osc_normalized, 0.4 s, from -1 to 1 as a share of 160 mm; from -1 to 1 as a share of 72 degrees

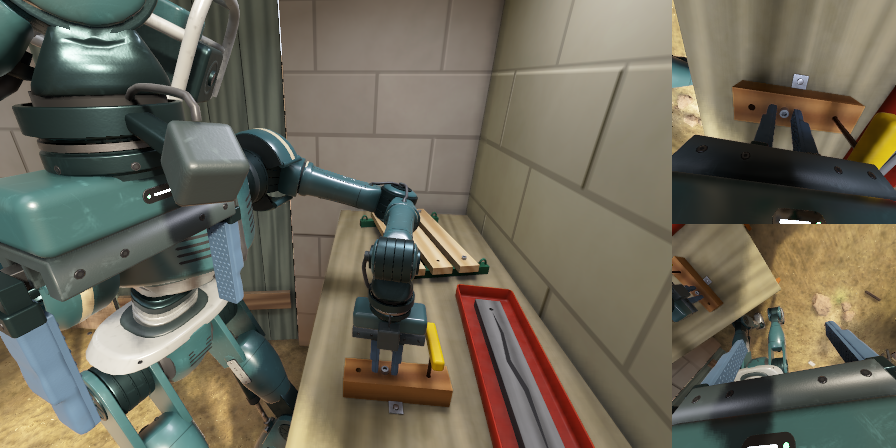R 320 -252 1161, 0 0 -100, 0 -100 0, 110. L 408 39 878, 0 0 -100, 97 25 0, 22. Base. Camera 496 -360 1322, -38 83 -41, 91 42 0

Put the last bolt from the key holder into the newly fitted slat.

[0.000, 0.000, 0.000, 0.000, 0.000, 0.000, -1.00, -0.002, 0.001, -0.024, 0.000, 0.000, 0.000, 0.61, 0.000, 0.000, 0.000]
